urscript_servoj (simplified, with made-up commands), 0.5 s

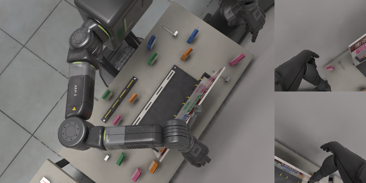R joints 112 55 -93 94 -100 76 -139, 539 -290 472, 0 0 -100, 100 0 0, 96, tips 15 -12 123, 21 106 124, 4 106 125, -13 107 122, -28 104 102. L joints 123 54 -108 118 78 -72 64, 460 208 432, 1 1 -100, -100 2 -1, 71, tips 15 11 123, 16 -105 124, 6 -43 74, -10 -40 66, -21 -39 60. Torso joints 392. Base. Camera 325 -340 1302, -8 11 -99, 81 59 0
right: servoj([1.9532, 0.9599, -1.6166, 1.6453, -1.7438, 1.3232, -2.4308])
right: rq_move(0)
right: set_thumb([0.015, -0.012, 0.123])
right: set_index([0.021, 0.106, 0.124])
right: set_middle([0.004, 0.106, 0.125])
right: set_ring([-0.013, 0.107, 0.122])
right: set_little([-0.028, 0.104, 0.102])
left: servoj([2.1522, 0.9480, -1.8919, 2.0527, 1.3537, -1.2488, 1.1236])
left: rq_move(68)
left: set_thumb([0.015, 0.011, 0.123])
left: set_index([0.016, -0.105, 0.124])
left: set_middle([0.006, -0.043, 0.074])
left: set_ring([-0.010, -0.040, 0.066])
left: set_little([-0.021, -0.039, 0.060])
set_torso([0.392])
set_base([0.000, 0.000, 0.0000])

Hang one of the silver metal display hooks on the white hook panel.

left: servoj([2.0346, 1.0635, -1.9367, 2.0611, 1.1895, -0.9980, 0.7697])
left: rq_move(157)
left: set_thumb([0.015, -0.013, 0.124])
left: set_index([0.016, -0.080, 0.125])
left: set_middle([0.006, -0.043, 0.075])
left: set_ring([-0.010, -0.040, 0.067])
